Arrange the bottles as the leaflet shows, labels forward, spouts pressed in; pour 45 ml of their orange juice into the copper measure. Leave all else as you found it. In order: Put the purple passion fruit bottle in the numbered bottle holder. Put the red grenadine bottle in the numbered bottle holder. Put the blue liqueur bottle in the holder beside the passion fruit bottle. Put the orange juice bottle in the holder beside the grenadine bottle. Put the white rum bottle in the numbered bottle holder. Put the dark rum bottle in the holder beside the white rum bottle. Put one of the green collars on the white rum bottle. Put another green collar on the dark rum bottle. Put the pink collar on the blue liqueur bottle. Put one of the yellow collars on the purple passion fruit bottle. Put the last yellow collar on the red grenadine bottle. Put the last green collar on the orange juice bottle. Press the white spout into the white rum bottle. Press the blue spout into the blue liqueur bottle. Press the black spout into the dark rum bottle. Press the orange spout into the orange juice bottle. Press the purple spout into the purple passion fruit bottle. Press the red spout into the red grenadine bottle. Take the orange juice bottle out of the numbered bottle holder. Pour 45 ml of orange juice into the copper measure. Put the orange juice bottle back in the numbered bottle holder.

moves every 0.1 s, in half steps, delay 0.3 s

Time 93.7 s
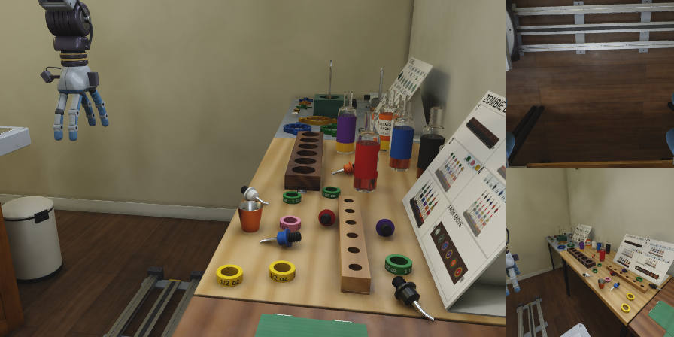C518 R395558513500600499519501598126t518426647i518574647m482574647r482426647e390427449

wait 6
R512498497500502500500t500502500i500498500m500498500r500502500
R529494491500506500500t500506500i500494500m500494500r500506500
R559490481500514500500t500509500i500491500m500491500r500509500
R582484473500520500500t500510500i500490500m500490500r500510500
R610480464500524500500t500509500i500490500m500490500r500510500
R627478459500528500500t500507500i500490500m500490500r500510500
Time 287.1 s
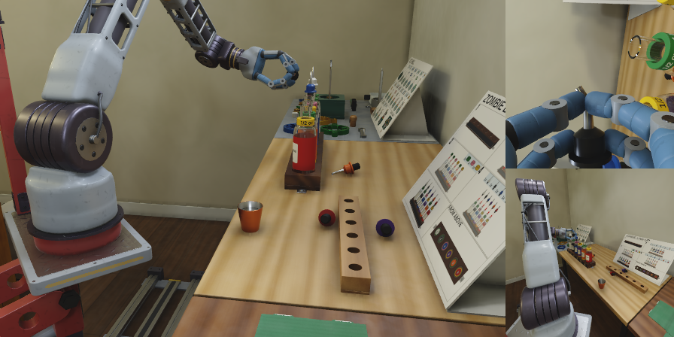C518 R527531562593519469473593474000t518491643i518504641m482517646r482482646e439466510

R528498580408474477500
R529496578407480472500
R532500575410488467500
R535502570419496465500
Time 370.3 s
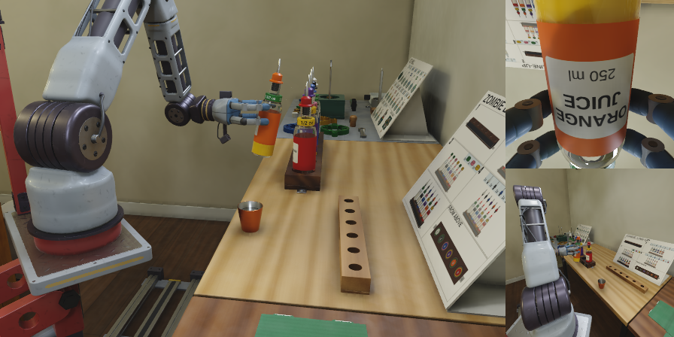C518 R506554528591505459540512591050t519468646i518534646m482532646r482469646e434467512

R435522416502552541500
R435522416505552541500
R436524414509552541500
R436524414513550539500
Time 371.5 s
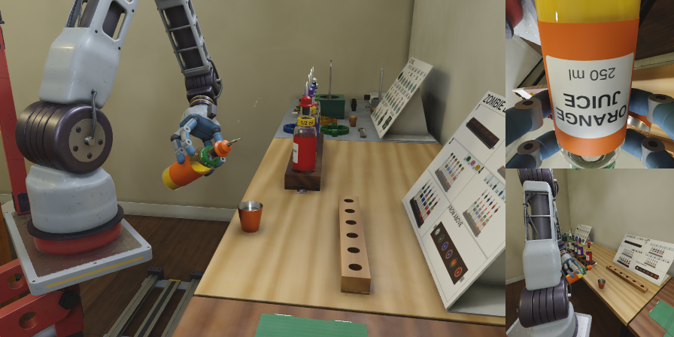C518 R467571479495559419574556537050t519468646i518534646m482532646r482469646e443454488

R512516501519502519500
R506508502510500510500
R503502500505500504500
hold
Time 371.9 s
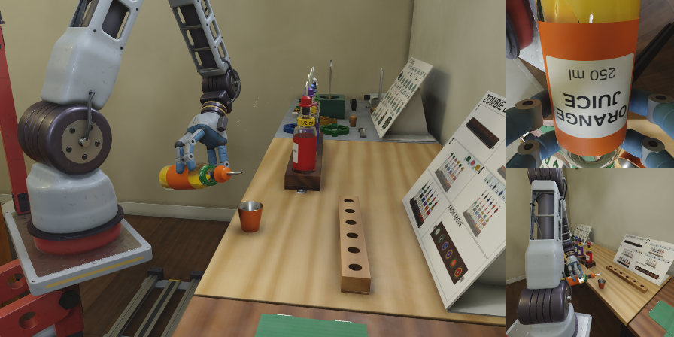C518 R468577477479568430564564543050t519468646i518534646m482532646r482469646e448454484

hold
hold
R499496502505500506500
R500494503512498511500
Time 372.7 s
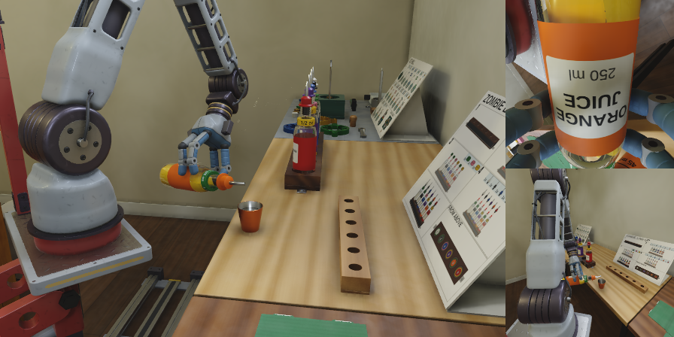C518 R469577478474572436559565548050t519468646i518534646m482532646r482469646e449453481

R506468499520500520500
R505466496520500520500
R504470495517500517500
R505476496512500514500
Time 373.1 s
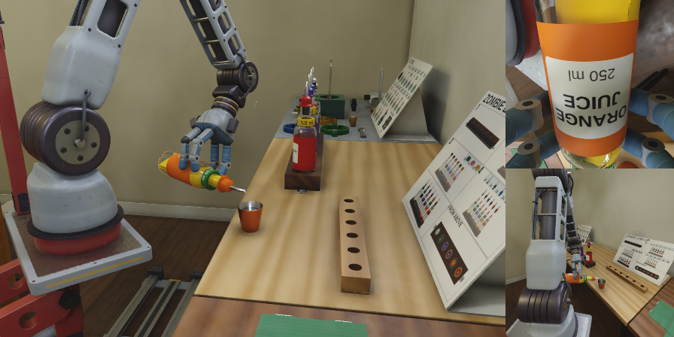C518 R469574478463575445549566557050t518468646i518534646m482532646r482469646e448451475

R503484500507500508500
hold
hold
hold
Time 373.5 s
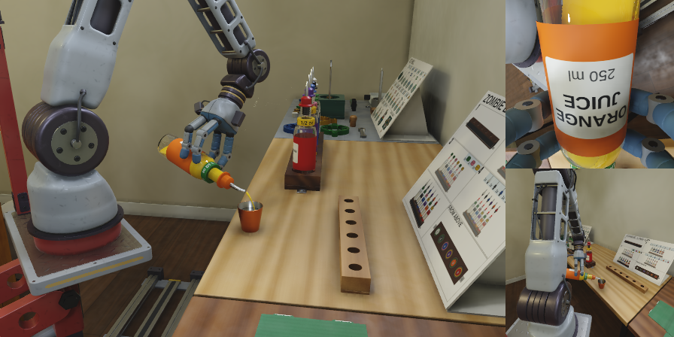C518 R469569478455576454542564564050t518468646i518534646m482532646r482469646e447449471

hold
hold
hold
hold
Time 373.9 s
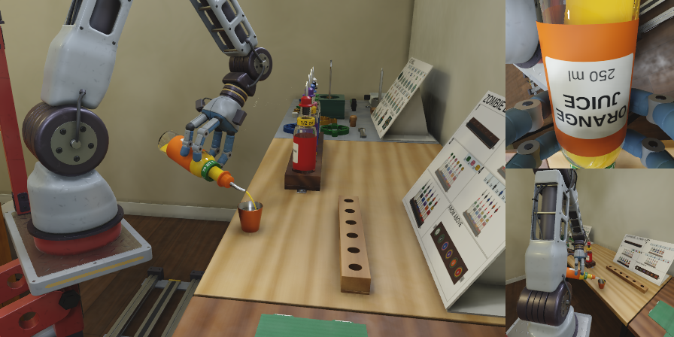C518 R469568478455576454542564565050t518468646i518534646m482532646r482469646e447449470

hold
hold
hold
hold
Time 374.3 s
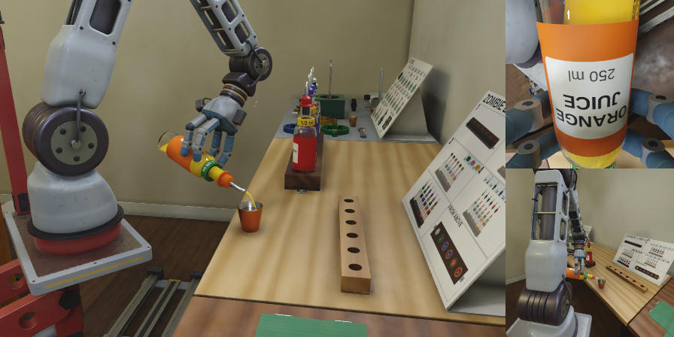C518 R469568478455576454542564564050t518468646i518534646m482532646r482469646e447449471

hold
hold
hold
hold
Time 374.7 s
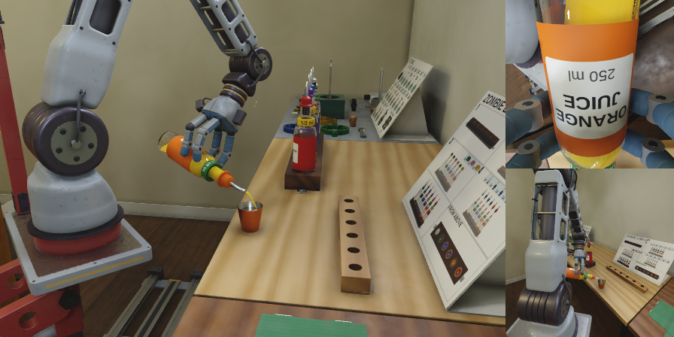C518 R469568478455576454542564564050t518468646i518534646m482532646r482469646e447449471

hold
hold
hold
hold
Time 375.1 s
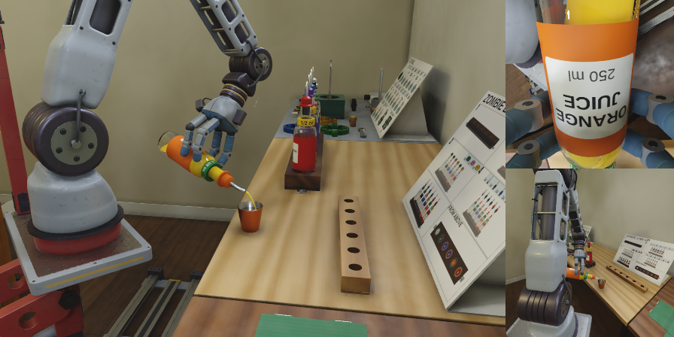C518 R469568478455576454542564564050t518468646i518534646m482532646r482469646e447449471

hold
hold
hold
hold
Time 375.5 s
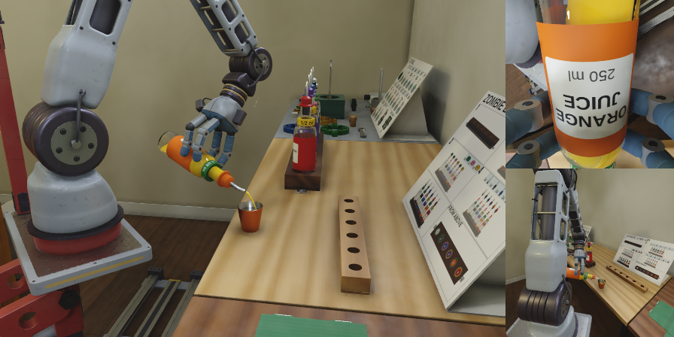C518 R469568478455576454542564564050t518468646i518534646m482532646r482469646e447449471

hold
hold
hold
hold
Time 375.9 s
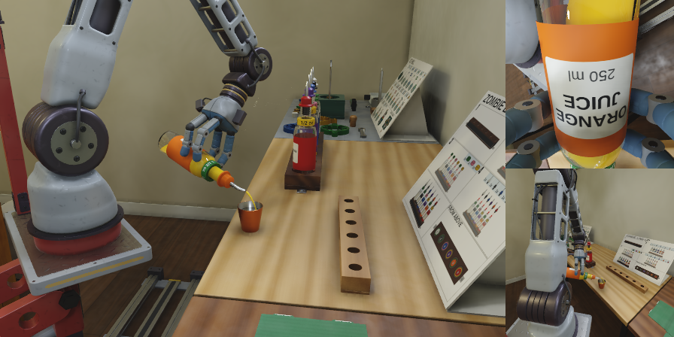C518 R469568478455576454542564564050t518468646i518534646m482532646r482469646e447449471

hold
hold
R499506502497500498500
R498512503493500492500
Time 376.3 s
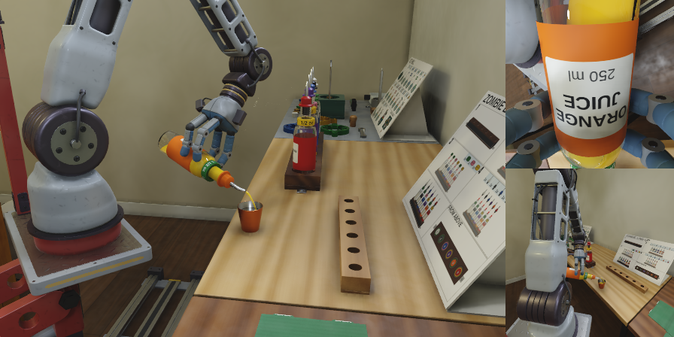C518 R469568478455576454542564564050t518468646i518534646m482532646r482469646e447449471

R498516503490500490500
R498512503491500491500
R499508502495500494500
hold
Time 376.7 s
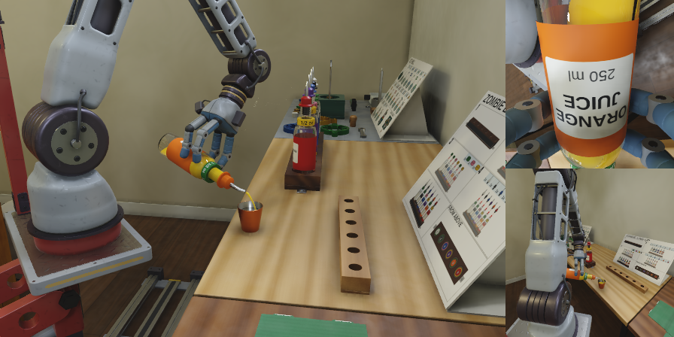C518 R469570478457576452544564562050t518468646i518534646m482532646r482469646e448450472

hold
hold
hold
hold
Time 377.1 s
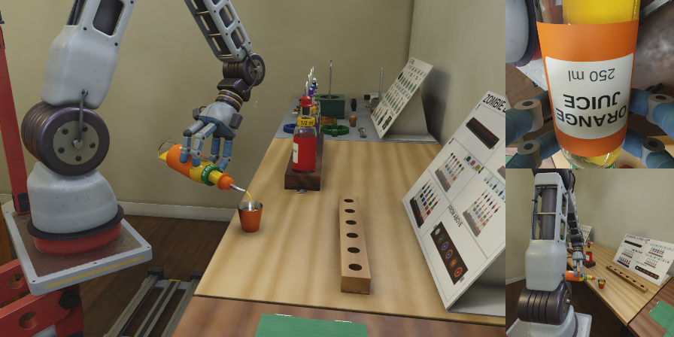C518 R469572478460576449547565560050t518468646i518534646m482532646r482469646e448450474

hold
hold
hold
hold
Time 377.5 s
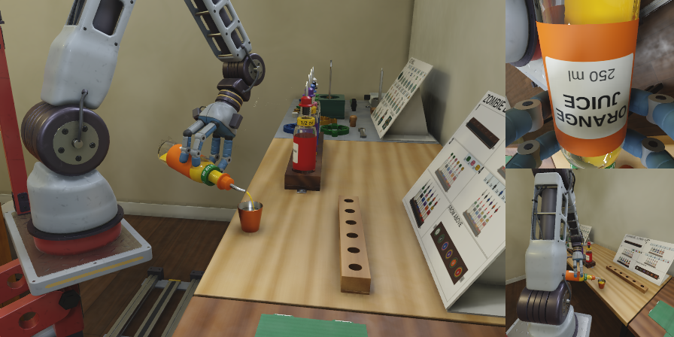C518 R469572478460576449547565560050t518468646i518534646m482532646r482469646e448450474

hold
hold
hold
hold
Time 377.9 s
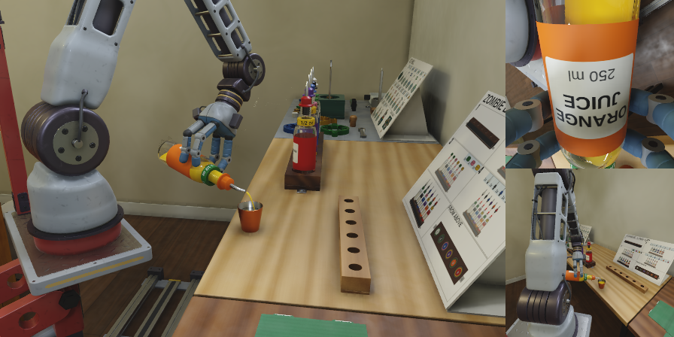C518 R469572478460576449547565560050t518468646i518534646m482532646r482469646e448450474

hold
hold
hold
hold
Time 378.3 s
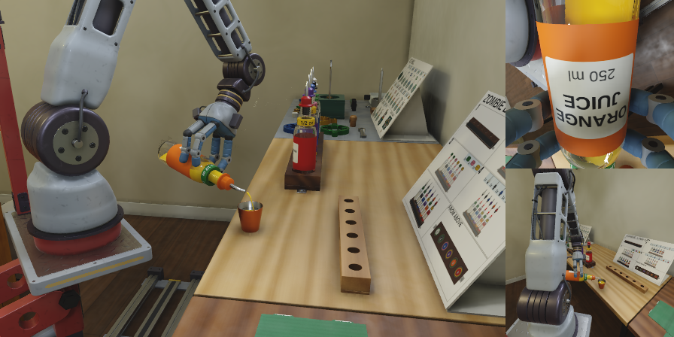C518 R469572478460576449547565560050t518468646i518534646m482532646r482469646e448450474

hold
hold
hold
hold
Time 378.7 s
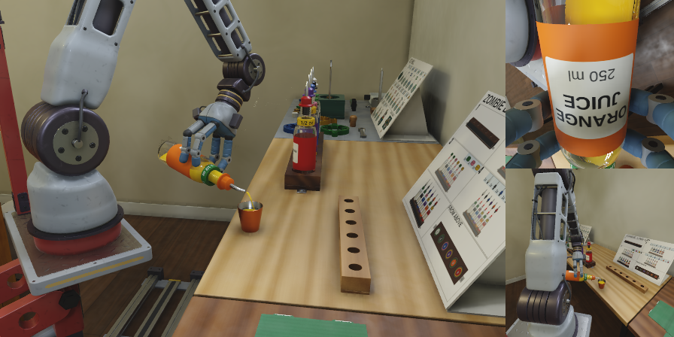C518 R469572478460576449547565560050t518468646i518534646m482532646r482469646e448450474

hold
hold
hold
hold
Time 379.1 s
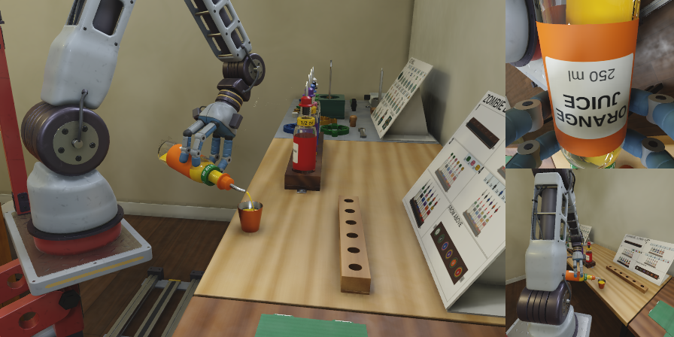C518 R469572478460576449547565560050t518468646i518534646m482532646r482469646e448450474

hold
hold
R498510503491500491500
R496518505482500484500
